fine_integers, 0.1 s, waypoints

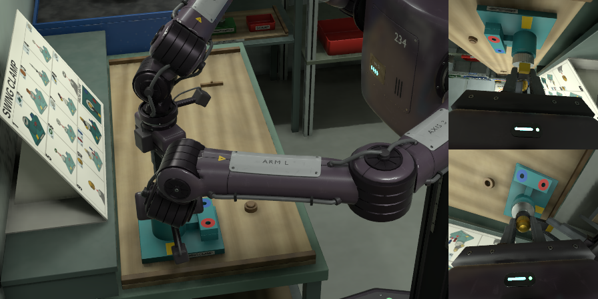R 583 -32 165, 0 -1 -100, -23 97 -1, 27. L 595 28 145, -15 -75 -64, 98 -20 0, 22. Base. Camera 833 1047 1010, -26 -77 -58, -94 35 -3
58261,-3181,16498,3630,-31204,137,2698,59526,2765,14520,18945,15439,-8810,2233,0,0,0

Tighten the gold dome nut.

58260,-3120,16525,-5057,-30978,51,3898,59572,2783,14494,18948,15445,-8816,2227,29,65,1
